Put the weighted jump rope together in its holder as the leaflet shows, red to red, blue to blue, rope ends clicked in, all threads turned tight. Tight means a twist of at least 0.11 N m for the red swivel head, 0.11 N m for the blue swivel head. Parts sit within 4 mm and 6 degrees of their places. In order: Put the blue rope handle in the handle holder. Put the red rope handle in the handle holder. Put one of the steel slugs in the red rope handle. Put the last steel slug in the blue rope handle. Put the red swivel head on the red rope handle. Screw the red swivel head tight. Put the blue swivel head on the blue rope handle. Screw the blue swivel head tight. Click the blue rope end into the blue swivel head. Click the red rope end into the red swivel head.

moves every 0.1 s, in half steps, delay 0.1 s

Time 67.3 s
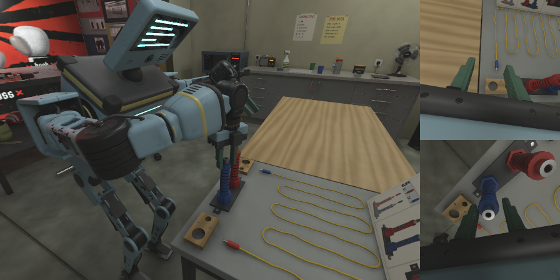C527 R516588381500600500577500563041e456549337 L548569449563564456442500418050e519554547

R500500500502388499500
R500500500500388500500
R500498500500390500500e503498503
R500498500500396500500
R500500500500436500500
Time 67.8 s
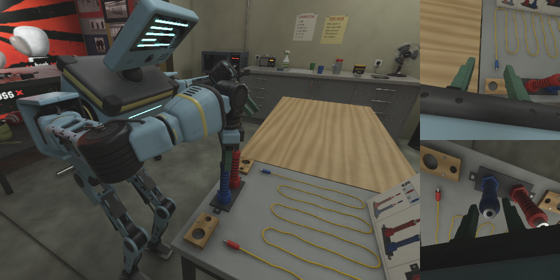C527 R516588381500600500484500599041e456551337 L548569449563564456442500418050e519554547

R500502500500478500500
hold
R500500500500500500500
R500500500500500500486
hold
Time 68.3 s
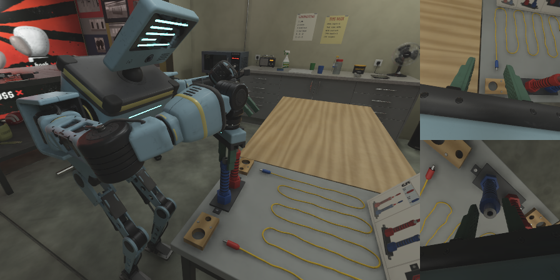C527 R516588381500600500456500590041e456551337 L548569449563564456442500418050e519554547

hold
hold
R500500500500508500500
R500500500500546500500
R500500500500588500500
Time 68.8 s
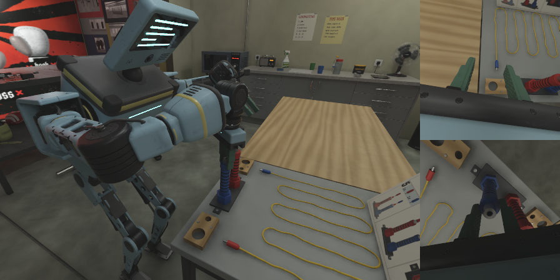C527 R516588381500600500462500593032e456551337 L548569449563564456442500418050e519554547

R500500500500606500500
R500500500501610502500
R500500500501610502500e501490502
R501500502500610500500
R501500502500610500500
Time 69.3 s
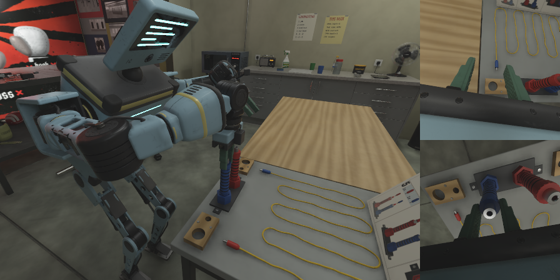C527 R516588381500600500557500582032e456550337 L548568449563564456442500418050e519554547

R501500502500612500500
R501500502500612500500
R501500502500610500500
R501502502499610498500e497488497
R501502502499610498500
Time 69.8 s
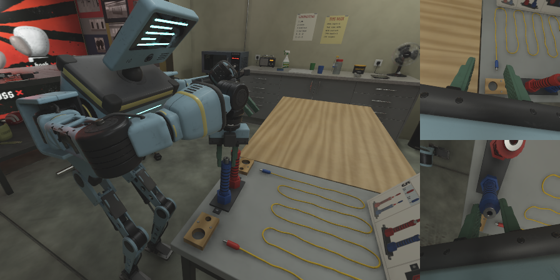C527 R516588381499600499600501492032e456548337 L548569449563564456442500418050e519554547

R500502500502610499500
R502502499500610500500
R502502499500612500500
R500502500500612500500
R500502500500612500500
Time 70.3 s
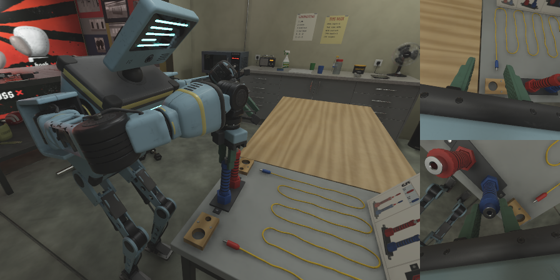C527 R516588381500600500544500410032e455546337 L548569449563564456443500418050e519554547

R500502500500610500500e498488501
R500502500500610500500
R500502500500612500500
R501502502500612500500
R501502502500610500500
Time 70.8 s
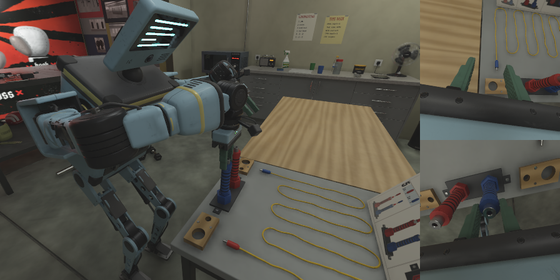C527 R516588381500600499445500417032e454543337 L548569449563564456442500418050e519554547

R500502500500610500500e499486503
R502502499502610499500
R502502499502612499500
R502502499500612500500
R502502499500610500500
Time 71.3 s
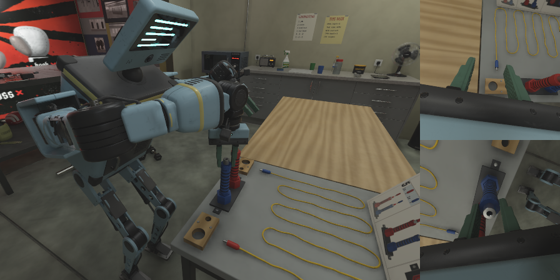C527 R516588381500600500400500506032e454540338 L548569449563564456442500418050e519554547

R500502500500602500500e496486501
R500502500500564500500
R500502500500524500500
hold
hold
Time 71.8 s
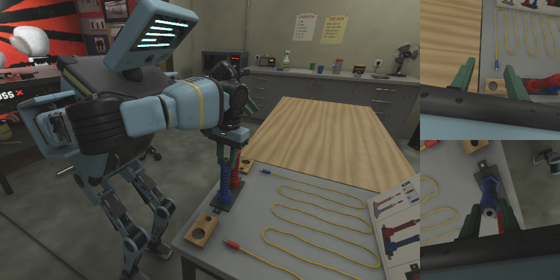C527 R516588381500600500421500561032e453538338 L548569449563564456443500418050e519554547

R500502500500500500510
R500502500500500500509
hold
hold
R500498500500490500500
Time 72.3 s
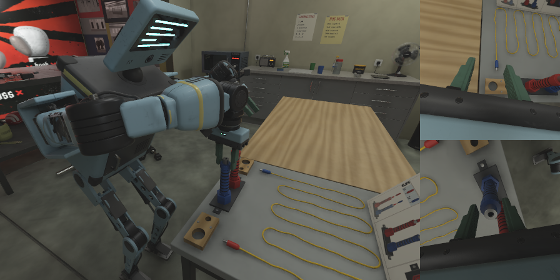C527 R516589381500600500421500561041e454538338 L548569449563564456442500418050e519554547

R500500500500452500500
R500500500500412500500
R500500500502392499500
R502500499502390499500
R500500500500390500500
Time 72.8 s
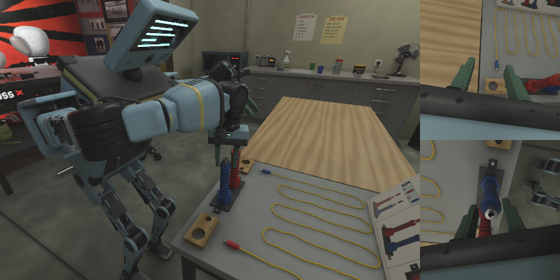C527 R516589381500600500400500500041e454540338 L548569449563564456442500418050e519554547

R500500500499388498500e502506499
R500500500502388499500
R500500500502390499500
R500500500500388500500
R500498500499388498500
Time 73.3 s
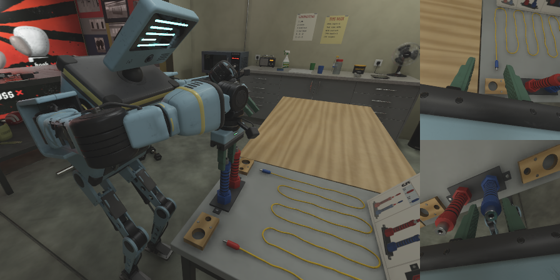C527 R516589381500600500449500414041e455543337 L548569449563564456442500418050e519554547

R500500500500388500500
R500500500500388500500
R500500500502390499500
R500500500502390499500e499506498
R500502500500388500500
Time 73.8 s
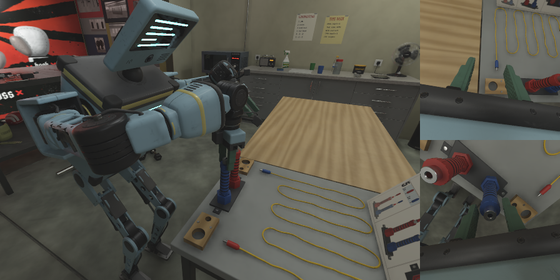C527 R516588381500600500549500413041e455546337 L548569449563564456442500418050e519554547

R500500500500388500500
R500500500500388500500
R500500500502390499500
R500500500502390499500
R500500500500388500500e500502500
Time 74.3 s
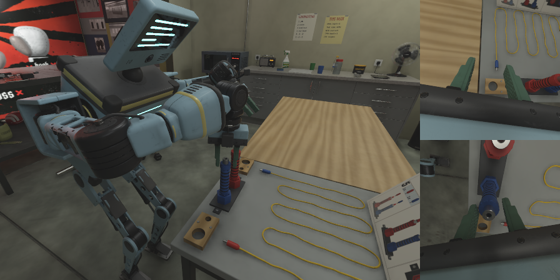C527 R516589381500600500600500499041e456548337 L548569449563564456442500418050e519554547

R500500500500388500500
R500500500500390500500
R500500500500390500500
R500500500500388500500
R500500500500388500500
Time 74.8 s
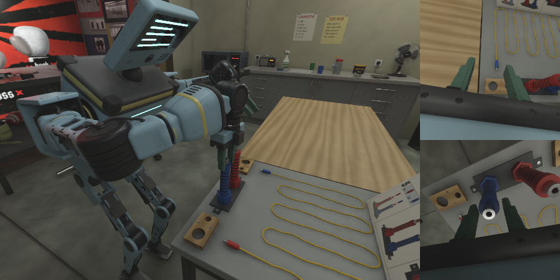C527 R516589381500600500552500586041e456550337 L548569449563564456442500418050e519554547

R500500500502388499500
R500500500502388499500
R500500500500396500500
R500500500500436500500
hold
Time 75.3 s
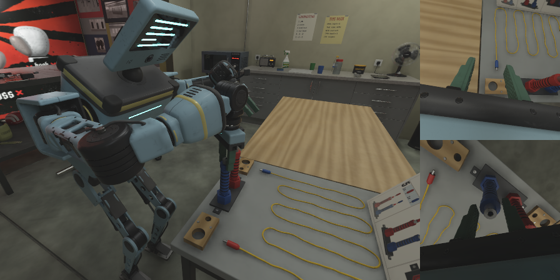C527 R516589381500600500457500590041e456552337 L548569449563564456442500418050e519554547

R502500499500496500500
Re501490502
R500500500
hold
R500502500500502500486
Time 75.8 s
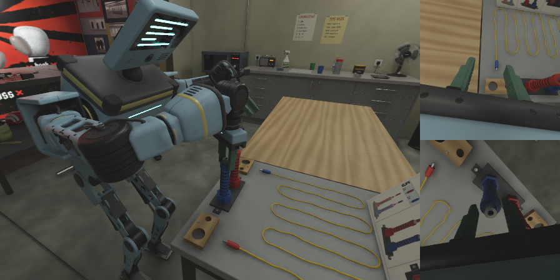C527 R516589381500600500453500588041e456551337 L548569449563564456442500418050e519554547

R500500500
hold
hold
R500500500500508500500
R500500500500546500500
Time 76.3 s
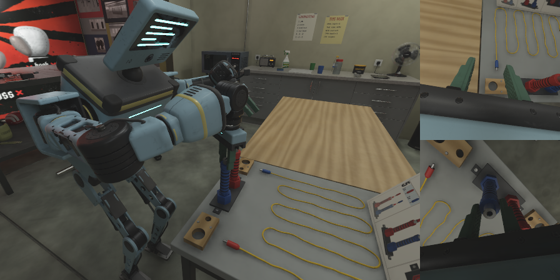C527 R516589381500600500454500589032e456551337 L548569449563564456442500418050e519554547

R500500500500588500500
R500500500500606500500
R500500500500610500500
R500500500500612500500
R501500502500612500500
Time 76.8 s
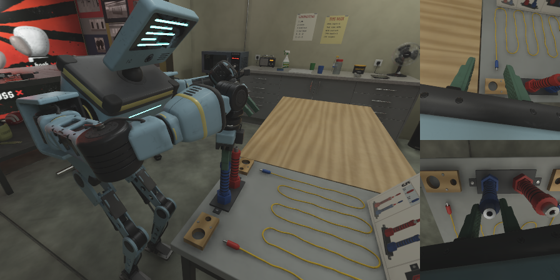C527 R516589381500600500537500593032e456550337 L548569449563564456442500418050e519554547

R501500502500610500500
R501500502500610500500e497492499
R501500502502612499500
R501500502502612499500
R501500502500612500500
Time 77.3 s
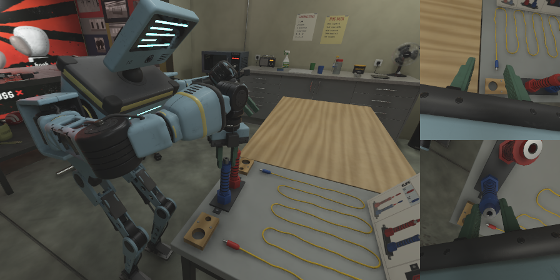C527 R516589381499600500599501515032e456549337 L548569449563564456442500418050e519554547

R501500502499612498500
R501500502499612498500e497488497
R502500499500612500500
R502502499500612500500
R500502500500610500500
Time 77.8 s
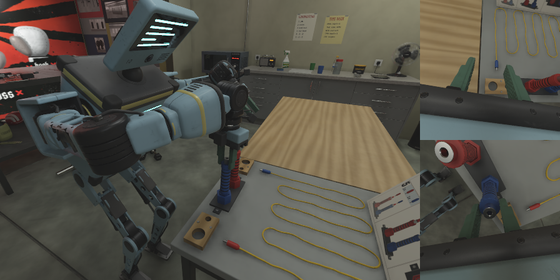C527 R516589381500600500563500422032e455547337 L548569449563564456442500418050e519554547

R500502500500612500500
R500502500500612500500e496486499
R500502500500612500500
R500502500500612500500
R501502502500612500500
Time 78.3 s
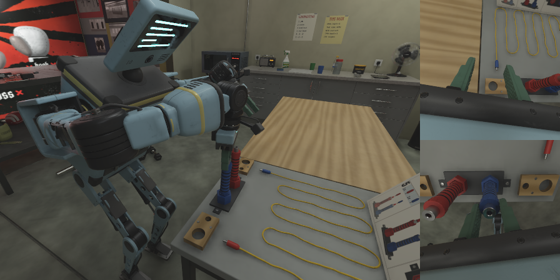C527 R516589381500600500464500407032e455544337 L548569449563564456443500418050e519554547

R501502502500612500500
R502502499500612500500
R502502499502612499500
R500502500500610500500
R500502500500610500500e496484501
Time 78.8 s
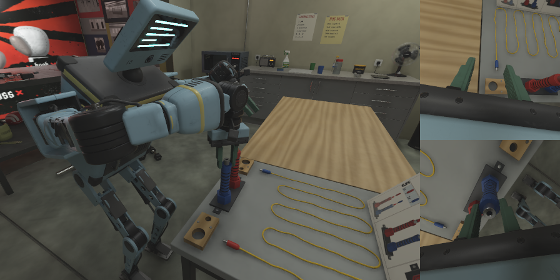C527 R516589381500600500401499484032e454542337 L548569449563564456442500418050e519554547

R502502499500612500500
R500502500500606500500
R500502500500566500500
R500502500500524500500
hold
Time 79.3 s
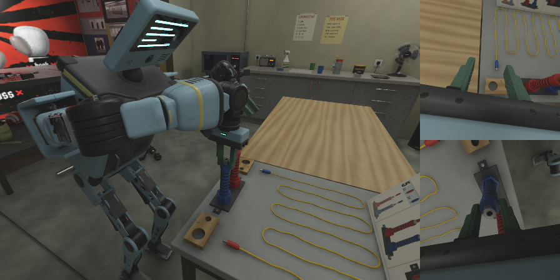C527 R516589381500600500420500561032e454538338 L548569449563564456442500418050e519554547

hold
R500502500500498500510 L500500500500500500492
R500502500500498500509
hold
hold
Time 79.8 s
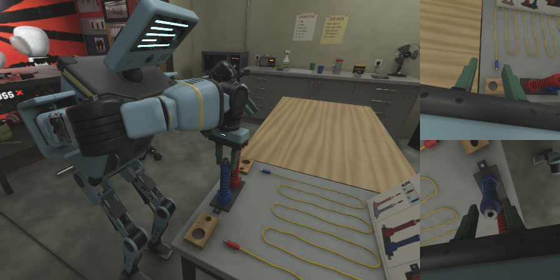C527 R516589381500600500421500561041e454538338 L548569449563564456442500418042e519554547

R500498500500492500500 L501502497501500502500
R500498500500454500500 L504512492505498509500
R502500499500412500500 L508524487507496517500
R501502497502392499500 L513534481512494524500
R500500500502390499500 L514540477515494529500
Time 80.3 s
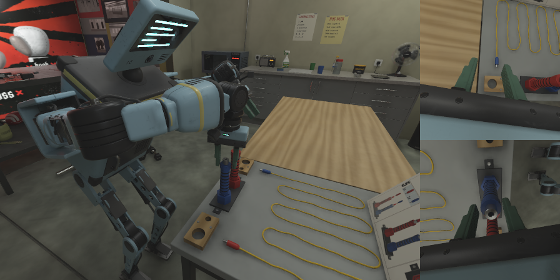C527 R516589381500600500402500521041e454540338 L549572447558571460444498417042e521554544

R500500500500388500500 L513542475518494530500
R500500500500388500500 L513540475516494531500
R500500500502390499500e499504498 L514540477516492531500
R500500500502388499500 L514542477518492530500
R500498500499388498500 L513540475518492530500
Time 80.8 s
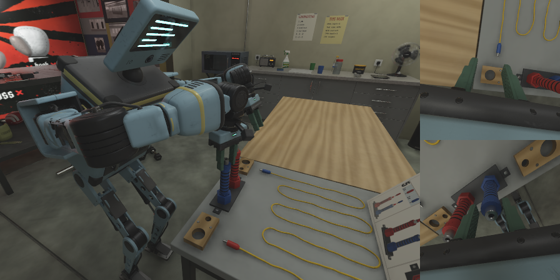C527 R516589381500600500433500426041e454543337 L553583441536590475450496413042e528554529

R500500500499390498500 L513538475516494531500e515500441
R500500500500388500500 L512538477516494531500e513498440
R500500500500388500500 L512538477516492531500
R500502500502390499500 L511538476516492531500
R500500500502388499500 L513536475516492531500
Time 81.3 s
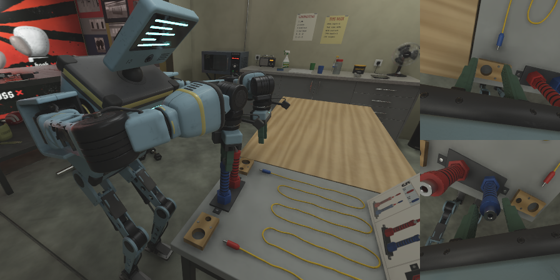C527 R516589381500600500530500405041e455545337 L557594434508599491457496410042e532555512

R500500500500388500500 L511536476516494531500
R500500500500388500500 L511536476516494531500
R500500500500388500500 L511534476517492528500
R500500500500390500500 L512532477517492526500
R500500500500390500500 L509534481513494523500
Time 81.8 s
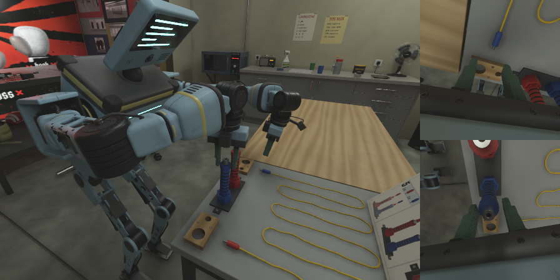C527 R516589381500600500598500478041e455548337 L560603427480598506464498407042e532558491

R500500500502390499500 L508536485510496518500
R500500500502388499500e503500501 L504534492505498511500
R500500500500388500500 L501528497
R500498500500388500500 L502516499
R501500502500390500500
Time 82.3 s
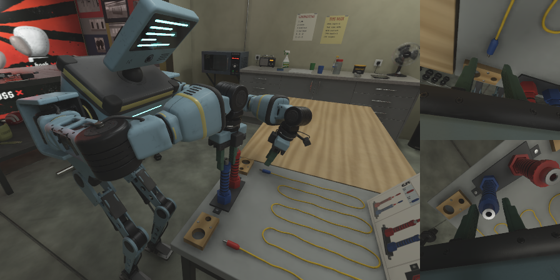C527 R516589381500600500568500574041e456549337 L562612424467594512466500406042e528563475

R500500500500390500500
R500500500500388500500 L501500502
R500500500500388500500
R500500500500396500500
R500500500500436500500
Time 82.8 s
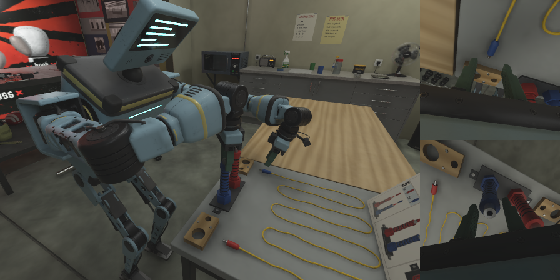C527 R516589381500600500471500596041e456551337 L562612424468594511466500406042e528563475

R500500500500478500500
R500500500500496500500
hold
hold
R500500500500502500486
hold
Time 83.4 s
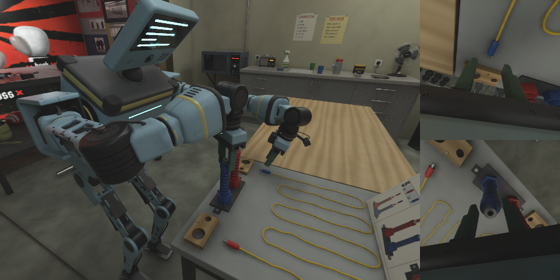C527 R516589381500600500453500588041e456552337 L562612424468594511466500406042e528563475

hold
hold
R500500500500506500500 L499502498
R500502500500542500500 L501514497500508500500
R500504500500582500500 L501530497500514500500
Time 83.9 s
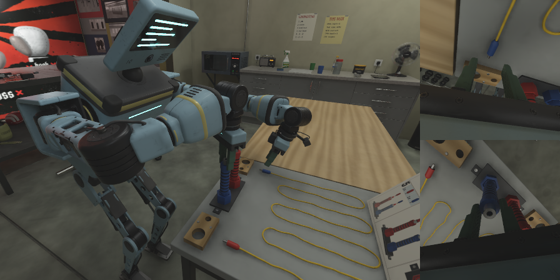C527 R516589381500600500455500589032e456552337 L562612424468594511466500406042e528563475

R500504500500600500500e500492500 L501546497500516500500
R500506500500604500500 L501552497500514500500
R500508500500604500500 L502542499
R500508500500604500500 L502528499
R501508502502604499500 L500516500
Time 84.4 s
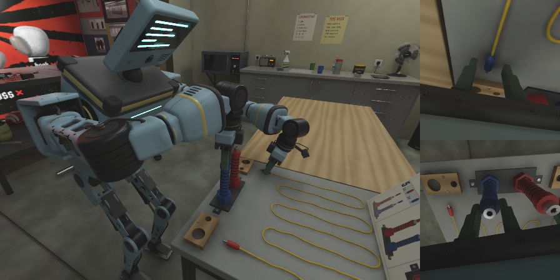C527 R516589381500600499540501592032e456550337 L562622424470594515456500410042e527568472

R501510502502604499500
R501510502500604500500
R501510502500604500500e497494499
R503510501500602500500e497494499
R503510501500604500500e497494499
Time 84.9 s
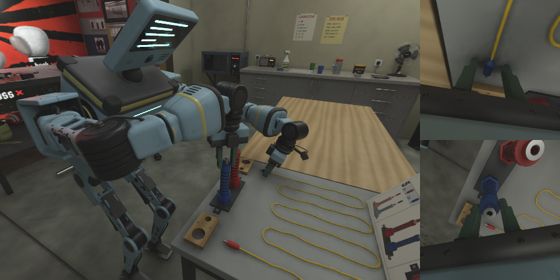C527 R516589381500600499598500518032e456549337 L562624424470594515456500410042e527569472

R503510501500604500500
R503510501500604500500
R502510499502604499500
R502510499500604500500
R500510500500604500500
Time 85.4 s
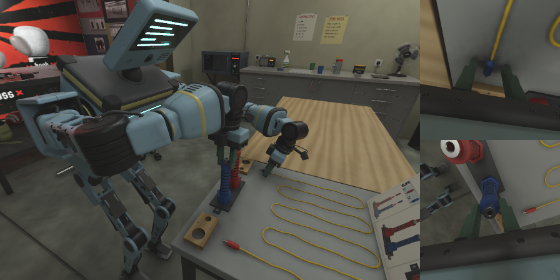C527 R516589381500600500571500429032e455547337 L562624424470594515456500410042e527569472

R501510502500604500500
R502510499501604502500
R502510499501604502500
R502510499500604500500e498490501
R500510500500604500500
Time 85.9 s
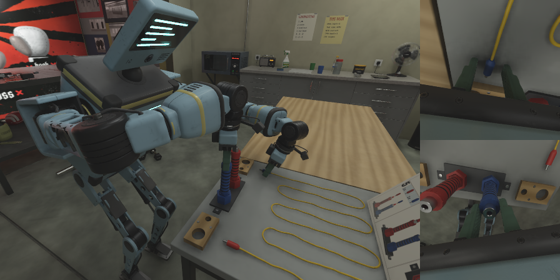C527 R516589381500600500481500402032e455546337 L562624424470594515456500410042e527569472

R500510500500604500500
R502510499501604502500
R502510499501604502500
R502508499500606500500 L502502499
R502506499500606500500
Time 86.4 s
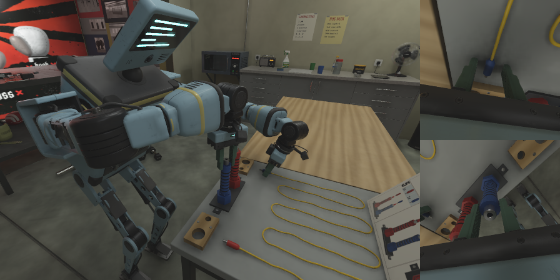C527 R516590381500600500409499459032e455543337 L562624424470594515456500410042e527569472

R502506499500600500500
R502504499500564500500
R503504501
hold
hold
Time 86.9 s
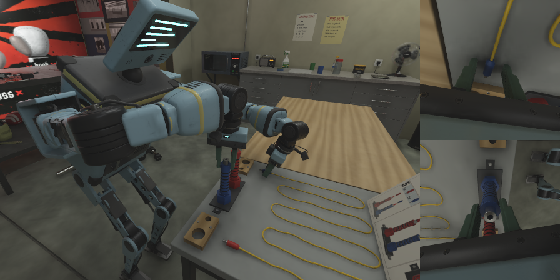C527 R516590381500600500403500524032e454542337 L562624424470594515456500410042e527569472

hold
hold
L502502499
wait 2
R503504501500502500510 L502502499500500500460
L502502499500500500460
